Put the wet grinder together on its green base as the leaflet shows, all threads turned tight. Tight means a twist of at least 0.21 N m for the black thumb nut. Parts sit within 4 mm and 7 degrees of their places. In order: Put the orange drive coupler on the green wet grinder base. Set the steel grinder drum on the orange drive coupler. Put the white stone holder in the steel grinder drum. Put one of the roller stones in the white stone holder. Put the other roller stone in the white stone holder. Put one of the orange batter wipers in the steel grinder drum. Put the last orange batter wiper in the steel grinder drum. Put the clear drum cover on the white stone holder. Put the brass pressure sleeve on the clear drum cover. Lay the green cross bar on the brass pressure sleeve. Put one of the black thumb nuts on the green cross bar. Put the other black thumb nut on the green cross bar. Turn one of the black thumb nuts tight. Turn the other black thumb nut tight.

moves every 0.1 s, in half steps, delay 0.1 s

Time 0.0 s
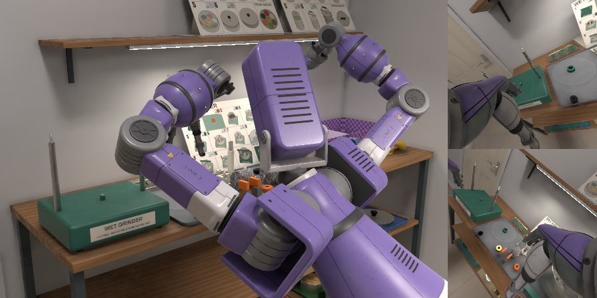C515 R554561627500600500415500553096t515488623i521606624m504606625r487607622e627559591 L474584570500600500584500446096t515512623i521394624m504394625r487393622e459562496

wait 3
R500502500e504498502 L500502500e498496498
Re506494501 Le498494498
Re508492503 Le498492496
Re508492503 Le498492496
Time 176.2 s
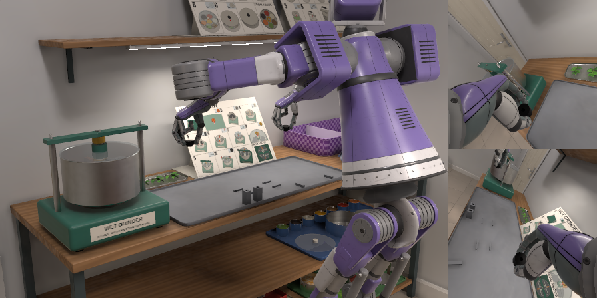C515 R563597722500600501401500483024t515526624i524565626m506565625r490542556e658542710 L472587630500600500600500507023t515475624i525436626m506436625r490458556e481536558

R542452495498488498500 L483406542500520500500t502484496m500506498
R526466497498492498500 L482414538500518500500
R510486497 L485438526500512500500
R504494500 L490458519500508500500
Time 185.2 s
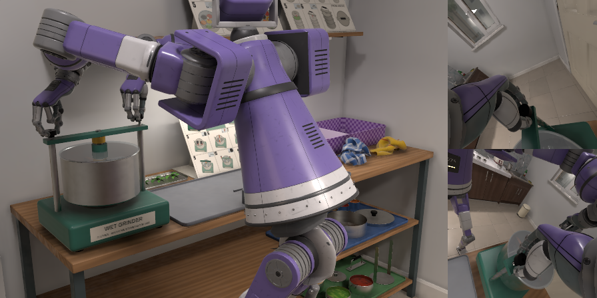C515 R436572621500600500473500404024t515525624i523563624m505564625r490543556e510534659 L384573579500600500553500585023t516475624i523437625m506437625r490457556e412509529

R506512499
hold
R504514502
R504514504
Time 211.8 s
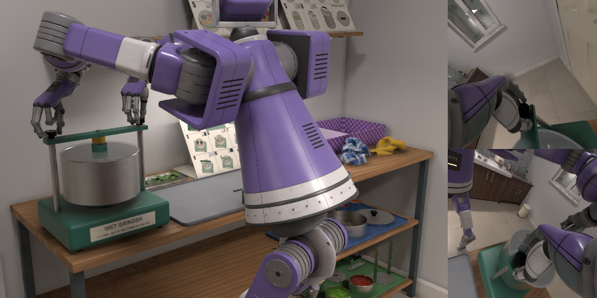C515 R436574621500600500474500404035t515522624i524572625m506572625r490540566e511528660 L384574579500600500553500585035t515478624i523428625m506428625r490459566e412510529

R500500500500504500500t500505500i500496500 L500500500500506500500t500495500i500505500m500504500
R500500500500510500500t500504500i500496500m500496500 L500500500500510500500t500496500i500504500m500504500
R500500500500522500500t500502499i500499500m500499500 L500500500500522500500t500495499i500502500m500501500
R500500500500538500500t501510497i499496499m500497499r500500498 L500500498500538500500t500489497i500505498m500504498r500500497
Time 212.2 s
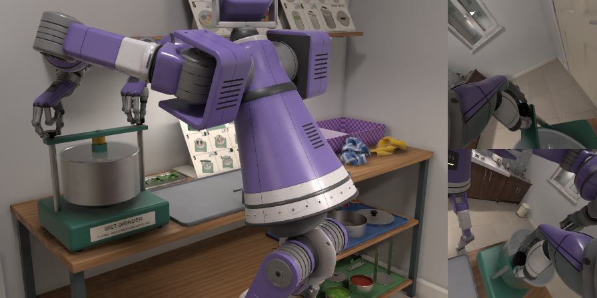C515 R436574621500600500466500406027t514526625i524568625m506567625r490540566e513527660 L384574579500600500560500580027t515475625i523432626m506432625r490459566e412510528

R500500502500568500500t502518495i499493498m500494498r500500497 L500500498500566500500t501486496i499506498m500505498e496486450
R500500500500592500500t503520494i499491498m500493497e559458519 L500498498502592500500
R500498498500596502500t504520495i499490498m500493498r500500497e551422508 L500498498502596500500t501483495i499509498m500507498r500500497
R500498496500586502500i498489498r500500497e529406493 L500498498502586500500t501481494i499510497m500509497
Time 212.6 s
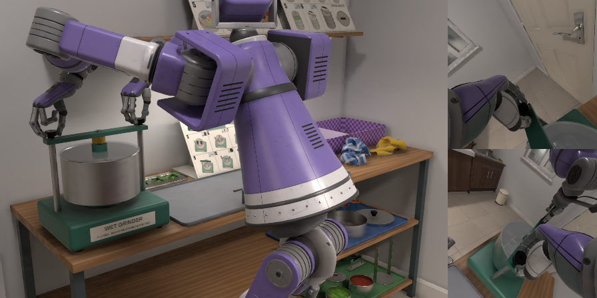C515 R436574622500600501426501432023t513528624i524568625m506565624r490540563e523519664 L384574579500600500590500543025t516473624i523432625m506433625r490459563e411508515

R498498498498580500500t505520494i498490497 L498498500500580500500t500480494i499512497r500500497
R498498496498578500500t505518495i498492498r500500497 L498498500500578500500r500499497
R498500496500578500500t505516496i499493498m500497499 L500498500502576500500
R498498496500580500500t505514496i499494498m500498499r500501497 L500498500502578500500e510514426
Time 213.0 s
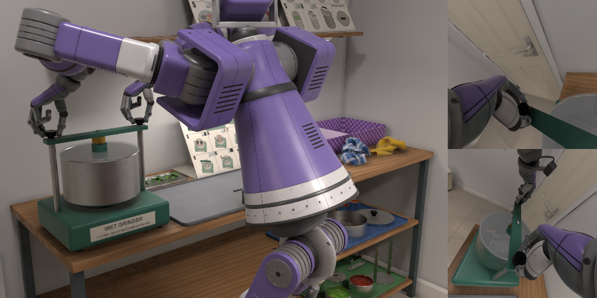C515 R437574622501600500401501489023t513527624i523567625m506564624r490540559e524506661 L384574579500600499598500481024t515472624i524433625m506433625r490458558e412510500

R496498496500588500500t505512497i499495499m500499500 L500498500502588500500t501481494i499510497r500499498
R496498496502598502500t505511497i499496499e440474469 L500498500500596498500t502482495i499509498r500499498
R494498497502600502500t506512497r500501499 L500498498502598498500
R494498497502592502500e426480456 L500498498502590500500t503483496
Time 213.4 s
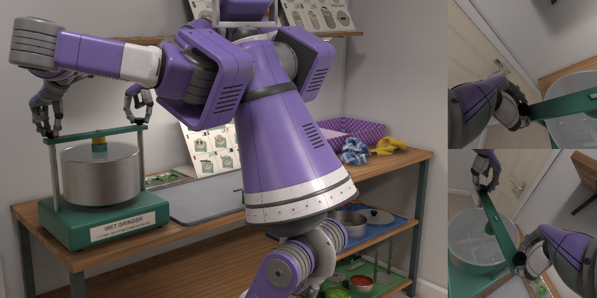C515 R437574622500600500410501544025t512526624i523567625m506565625r490541557e514502655 L384574579501600499573499432024t514472624i524433625m506433625r490457557e414514488

R494498499502588500500t507514497m500498499r500501499 L500498500502586500500t502484496m499508498
R494498499502586500500r500501499e428490448 L500498502500586500500t502486496i498508498
R494498499502588500500t507515497 L500498502502588500500t502487497m500507498e488542516
R492498499502592500500i500496499 L500498500500592500500t502489497i499506498m500505498e483556528
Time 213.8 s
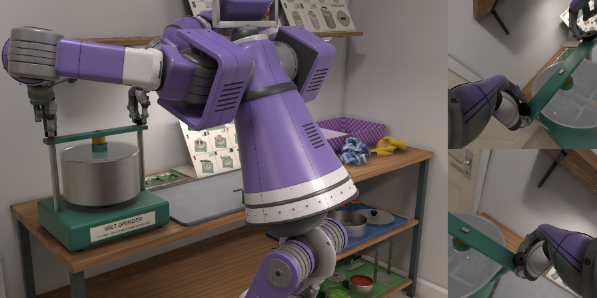C515 R437574622500600499459500591025t512526624i523566625m506564624r490543556e501500646 L384574579500600499513499401025t515473624i523433625m506433625r490457556e413520487

R492498499502600500500 L500500500500600498500t501490497
R492498501502596500500t508515497 L500500500500598498500i500505498
R492498501502562500500 L500498502502562500500i499506498
Rt510513497 L502498502502524500500t502486497i499507499m500507498
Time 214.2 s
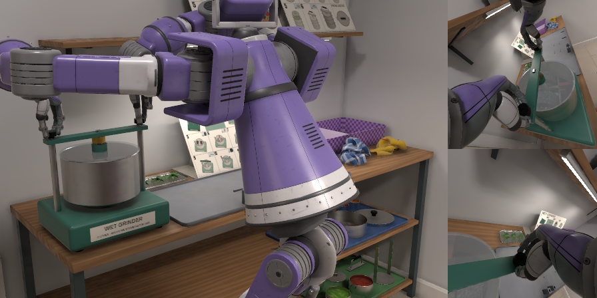C515 R437574621500600500516500599024t511527624i524566625m506565625r490543556e490503638 L384574579501600500454500411025t515474624i523433625m506433625r490457556e410526498

R494498503500506500500t510512497i499497499 Lt502481495i499509498m500508497
Lt502480494
Rt509511497m500498499 Lt502481494
R492498503500498500500t506507499i500497500 L500500500498498500500t501488497i499505498m500505498
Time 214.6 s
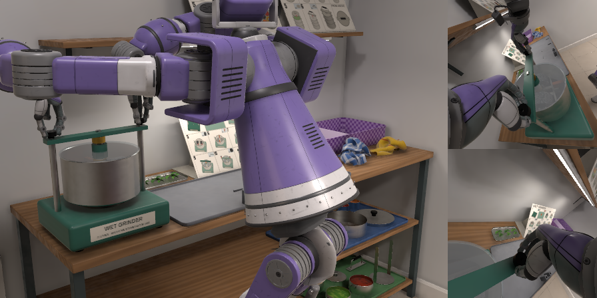C515 R437574621500600500519500598025t512527624i523567625m505565625r490543556e490503637 L384574579501600501453501412024t515473624i523434625m506433625r490457556e409527498

R492498503500496500500t501502500i500499500m500499500e500494496 L500500500498496500500t500497500i500501500m500501500
R494498503500490500500t500499500i500501500m500501500 L500500500498488500500t500501500i500499500m500499500
R494498501500476500500t501499500i500502500m500502500 L500500500500474500500t500501500i500498500m500498500
R496500500500458498500t502499500i500503500m500502500 L500500500500456500500t501501500i500498500m500498500
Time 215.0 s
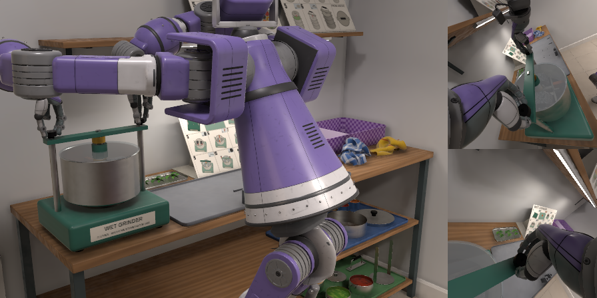C515 R436574622500600500514500599028t510524624i523567625m505566625r490543556e491502638 L384574579501600500458500409027t514475625i524433625m505432625r490457556e410526496

R500500500500432498500t502499500i500503500m500503500 L500500500500434502500t501502500i500497500m500497500
R500500500500414500500t502496500i500504500m501504500r500499502e551484542 L500500500500414502500t501504500i500495500m500496500r500501502
R502500500500406500500t502496500m501504500r500499505 L500500500500406500500t500504500r500501505
R502500500500410500500t503497500r500499505 L502498500500410500500t500502500m501498500r500501505e511478475
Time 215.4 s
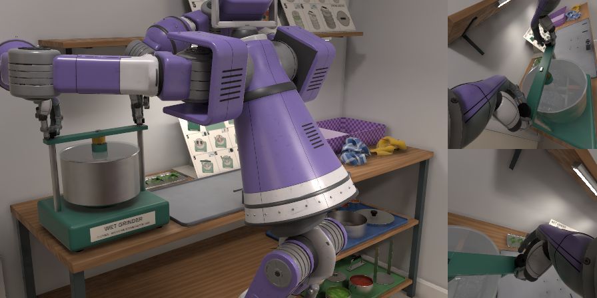C515 R436574621500600500457500590036t513520624i523572625m506571625r490542558e500500645 L384574579500600499514499401035t515479625i523428625m506428625r490458558e413524487

R500500502500408500500t502500500m500502500r500499505 L500500500500408500500r500501506
R500500502500406500500r500499505e574512552 L500500502500406500500r500501505
R502502502500404498500r500499505 L500500502500402500500e491498525
R502500502498402500500t500501500i501500500 L500498502500402502500r500501502
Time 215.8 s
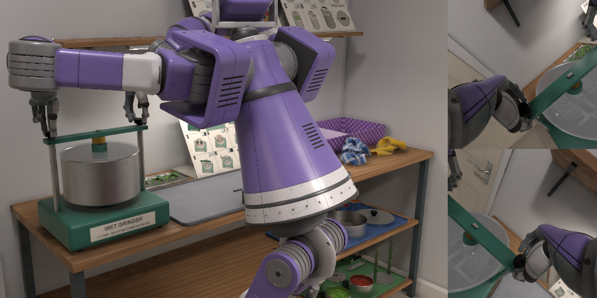C515 R436574621500600501415500553038t515520624i523572625m506573625r490541563e514502655 L384574579501600499565499424037t515479625i523427625m506427625r490459564e413521487

R502502502498404498500e560514531 L498500500500402502500
R500500502498410500500e540504518 L498500502500408500500
R498500502498416500500 L498500500498414500500
R498500502498422500500 L500502500498420500500e489484576
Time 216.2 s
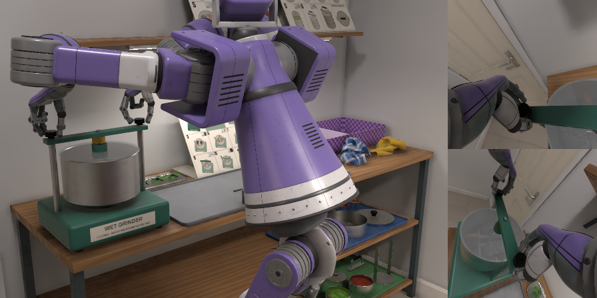C515 R437574621501600501401501490037t515521624i524572625m506573625r490540566e523504660 L384574579501600501598500480037t515479625i523427625m506427625r490460566e410519500

R496500500498424500500e505574524 L500502500498422500500
R498500500498416500500e491608523 L500500500498416498500e497486581
R500502502500408500500e473612511 L500500500498410498500e500488587
R500502502500400500500 L502502502498402498500e509472594
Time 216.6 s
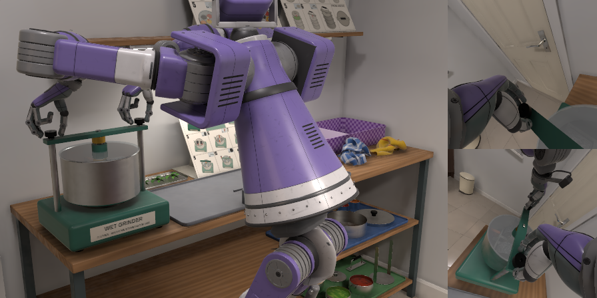C515 R436574621500600500422500437037t515521624i524572625m506573625r490540566e521522664 L384574579500600501593500537037t515479625i523427625m506427625r490460566e409517515

R500502500500392498500 L502502500498392498500e519454598
R500498498498416500500 L500498500498416500500e521458574
R500500498498460500500 L500498500498460500500
hold
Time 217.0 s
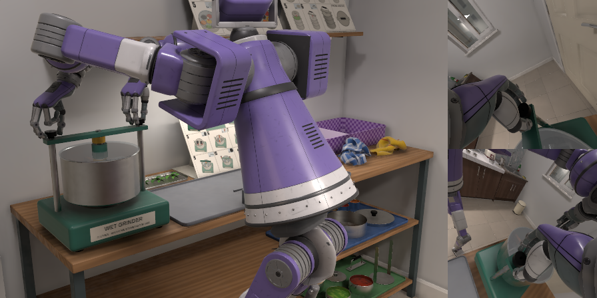C515 R436574622500600499472499404037t515521624i524572625m506573625r490540566e511528660 L384574579500600500555500584037t515479625i523427625m506427625r490460566e412510529

hold
L500502500500500500500
hold
Rt500504500i500497500m500497500 L500500500t500495500i500503500m500504500
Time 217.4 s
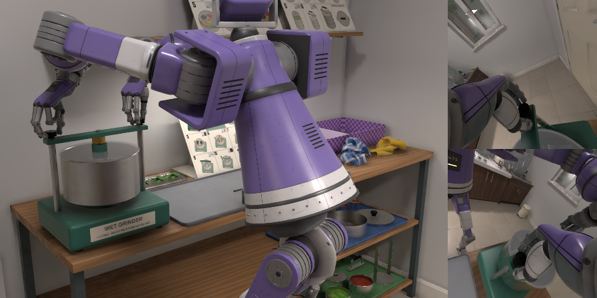C515 R436574621500600500474500404037t515521624i524572625m506573625r490540566e511528660 L384574579500600500553500585037t515479625i523427625m506427625r490460566e412510529

Rt500505500i500496500m500496500 L502500500500502500500t500494500i500504500m500505500
R500500500502502500500t500505500i500496500 L500500500500504500500i500504500
R500500500502506500500t500505500i500496500m500496500 L500500500500506500500t500499500i500504500m500504500
R500500500500512500500t500501500i500499500m500498500 L500500500500510500500t500498499i501500500m500501500
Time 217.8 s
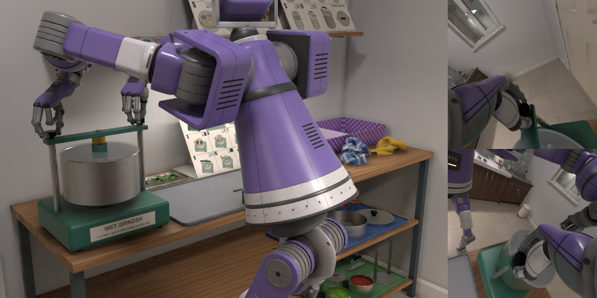C515 R436574621500600500473500404029t515525625i524569625m506569625r490540566e511528660 L384574579500600500555500584028t515475625i523431625m506432625r490460566e412510529

R500500500500524500500t500507498i499497499m500498499r500500499 L500500500500524500500t500490498i500503500m500503499r500500499
R500502500500544500500t501513496i499494498m500496498r500500497 L500500500500544500500t501484496i499505499m500505498r500500497
R500500500500574500500t502515496i499493498m500495498 L498498498500574500500i499507498m500506498e495488442
R500500500500594500500t503515496i499492498m500495499r500500497e556454518 L498498498500594500500t500485496i499508498m500507498r500500497
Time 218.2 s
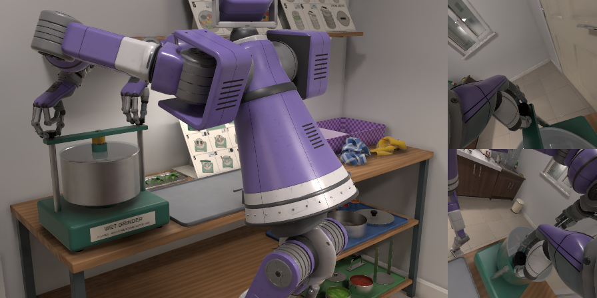C515 R436574622501600501451501413025t514527624i524568625m506566624r490540564e518526663 L384574579500600500572500569025t516472624i524432625m506433625r490460564e411509522

R498498498500592502500r500500497e543422505 L500498498502594500500r500500497
R498498498498586502500t503517496i498491498m500495499e527408493 L500500498502584500500t501483495i499508498m500508497
R498498498498580502500t503519494i498490498m500495498r500500497 L498498500502578500500i499509498r500499497
R498498498500580500500t504521494m500495498r500501497 L498498500500578500500r500499497e506506427
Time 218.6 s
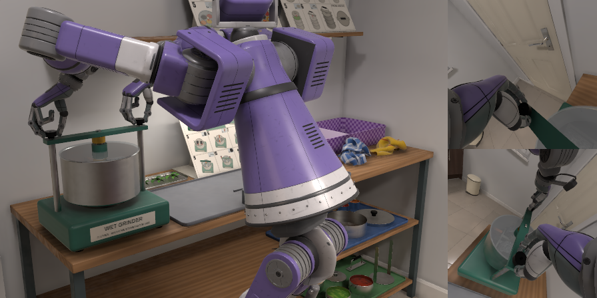C515 R437574622500600500409500459024t514527624i524567625m506565624r490541561e524510662 L384574579500600500599500512024t516472624i524432625m507433625r490460560e411509506

R498500498500576500500t504520494i498491498 L498498500500576500500t500489497i499506498m500505498
R496500498500580500500t505519495i498492498r500501497 L500498500500580500500t500490498i499505499r500499498
R496498498500592500500t505517495m500497499r500501498 L500500500502590498500r500499498
R496498498502600502500t505516496i499493498e436478465 L500500500502598498500e513520438
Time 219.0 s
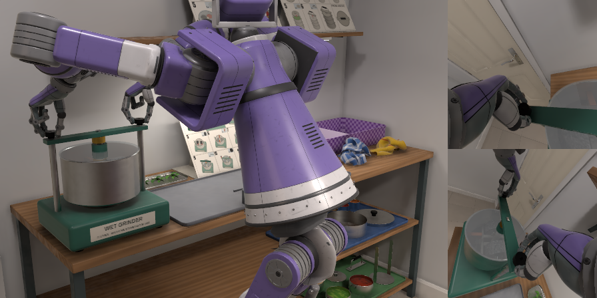C515 R437574622501600500401501512024t513527624i524567625m506564624r490542557e520504659 L384574579500600499591500458025t516473624i524432625m507433625r490459557e413513492

R494498499502600502500t505515496i499494498m500498499r500501499 L500500500502598498500
R494498499502590502500 L500500500502588500500t500489497i499506498r500499499
R494498501500586500500i499495499e428488452 L500500502502584500500t501488497i499507498m500507498
R494498501502584500500t506517496 L500498502500584500500e494528503
